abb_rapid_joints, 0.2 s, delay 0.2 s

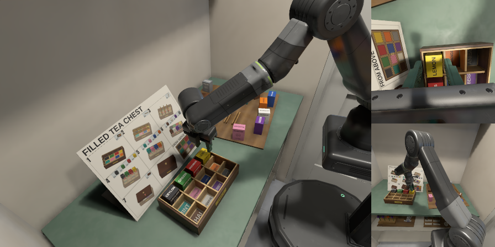R joints -37 54 66 -8 67 140, 582 279 107, -3 -18 -98, -99 17 0, 41. Torso joints 473. Base. Camera 348 755 667, 41 -65 -64, -89 -45 -11
MoveAbsJ [-37.0,54.3,65.8,-7.7,67.5,140.3], vmax, fine, tool0;
g_MoveTo 41.1;
Set_torso [472.7];
Set_base [0.0,0.0,0.0];

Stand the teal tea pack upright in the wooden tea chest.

MoveAbsJ [-28.0,45.5,77.4,-7.0,62.2,129.6], vmax, fine, tool0;
